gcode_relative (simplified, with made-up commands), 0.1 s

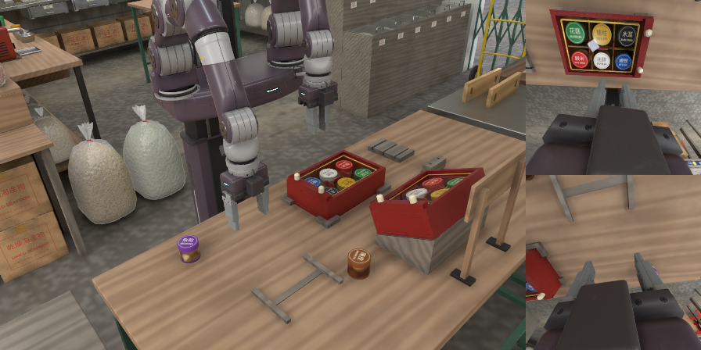R 497 -223 143, 0 1 -100, 14 -99 -1, 74. L 351 86 213, 1 -1 -100, 1 -100 1, 28. Base. Camera 1206 -576 731, -74 42 -52, 52 85 -7

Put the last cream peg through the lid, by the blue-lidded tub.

T2 G91 G1 X-2.7 Y21.3 Z-0.2 A-0.1 B0.2 C0.0 S68.5
